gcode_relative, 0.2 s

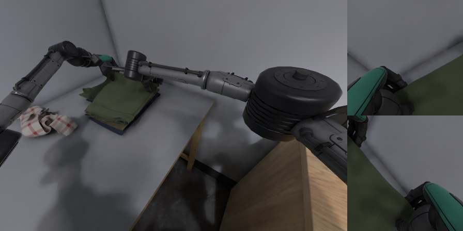R 716 99 64, 25 -3 -97, 96 -13 25, 19, tips 16 29 124, 21 64 125, 4 63 125, -12 64 122, -28 64 109. L 810 289 68, 25 -9 -96, -90 34 -27, 18, tips 14 -30 125, 21 -62 125, 4 -63 125, -12 -62 122, -27 -63 109. Base. Head 0 27. Camera 227 0 381, 70 0 -71, 0 -100 0

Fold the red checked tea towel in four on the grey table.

T1 G91 G1 X2.1 Y-0.3 Z1.1 A0.0 B0.0 C0.0 S25.8
T1 M100 (thumb) -1.1 -0.1 -0.2
T1 M100 (index) 0.3 2.4 0.2
T1 M100 (middle) -0.1 3.2 0.0
T1 M100 (ring) -0.2 3.4 0.0
T1 M100 (little) 0.4 3.6 0.0
T2 G91 G1 X1.8 Y-1.3 Z0.6 A0.0 B0.0 C0.0 S23.9
T2 M100 (thumb) 1.3 0.8 0.1
T2 M100 (index) 0.0 -3.3 0.8
T2 M100 (middle) 0.0 -2.9 0.1
T2 M100 (ring) -0.1 -3.3 0.0
T2 M100 (little) -0.1 -3.7 0.0
